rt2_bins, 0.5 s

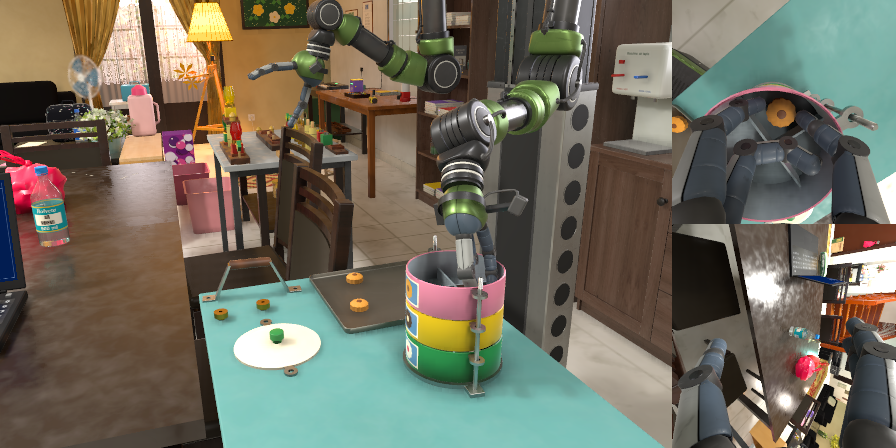R 475 -305 1146, 79 -17 -59, 58 -12 80, 126, tips 0 -75 146, 12 74 147, -12 74 147. L 528 447 935, -7 23 -97, 84 54 6, 8, tips 0 22 146, 12 -28 148, -12 21 97. Base. Camera 1094 987 1288, -49 -81 -31, -85 53 -3

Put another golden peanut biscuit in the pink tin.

0 128 128 128 128 128 128 0 128 128 128 128 128 128 128 128 128 128 128 155 126 129 128 241 128 127 127 128 129 127 128 128 128 128 128 128
